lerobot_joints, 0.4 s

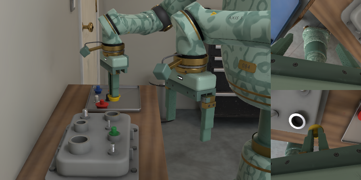R joints 15 46 -26 109 89 -121 78, 361 -328 129, -1 0 -100, -9 -100 1, 12. L joints 71 28 -90 103 102 -102 108, 397 91 191, 0 0 -100, 0 -100 0, 110. Torso joints 513. Base. Camera 868 689 525, -47 -82 -33, -87 49 1
{"right_j1.pos": 14.5, "right_j2.pos": 46.4, "right_j3.pos": -25.6, "right_j4.pos": 108.9, "right_j5.pos": 89.3, "right_j6.pos": -120.9, "right_j7.pos": 78.1, "right_grip.pos": 11, "left_j1.pos": 71.3, "left_j2.pos": 27.8, "left_j3.pos": -90.1, "left_j4.pos": 103.0, "left_j5.pos": 102.3, "left_j6.pos": -102.5, "left_j7.pos": 108.0, "left_grip.pos": 100, "t1.pos": 513.0, "forward.pos": 0.0, "left.pos": 0.0, "turn_left.pos": 0.0}

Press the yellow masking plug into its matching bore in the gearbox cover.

{"right_j1.pos": 23.1, "right_j2.pos": 39.7, "right_j3.pos": -31.9, "right_j4.pos": 104.3, "right_j5.pos": 89.6, "right_j6.pos": -125.4, "right_j7.pos": 83.6, "right_grip.pos": 0, "left_j1.pos": 71.3, "left_j2.pos": 27.8, "left_j3.pos": -90.1, "left_j4.pos": 103.0, "left_j5.pos": 102.3, "left_j6.pos": -102.4, "left_j7.pos": 108.0, "left_grip.pos": 100, "t1.pos": 513.0, "forward.pos": 0.0, "left.pos": 0.1, "turn_left.pos": 0.0}
